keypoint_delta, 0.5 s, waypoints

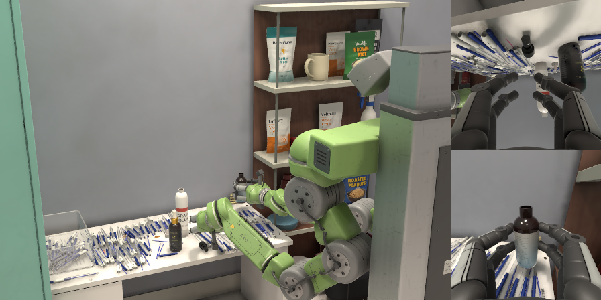R 55 768 2034, -53 9 85, 85 0 53, 34, tips 18 -24 145, 18 26 146, -18 26 146, -18 -24 145. L -72 782 1717, -22 53 82, -97 -6 -22, 25, tips 18 20 147, 18 -20 146, -18 -20 147, -18 21 147. Camera 867, 0 29 96, 100 1 0

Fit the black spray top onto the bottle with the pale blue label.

R505482421505499500478500487t500532484i500453473m500453473r500545474 L500500500505500501496499499t500501500i500499500m500500500r500500500
